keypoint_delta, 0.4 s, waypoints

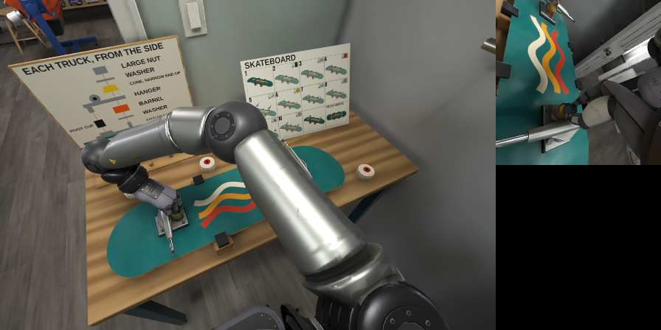R -188 512 261, 1 100 -1, 94 -1 -35, 6, tips 14 26 104, 13 51 106, 5 38 53, -9 36 47. Base. Head -25 52. Camera 634, 0 79 62, 100 0 0

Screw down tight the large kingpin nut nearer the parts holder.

R499499499501499496495500509t500499500i500501500m500500500r500500500 B500500500
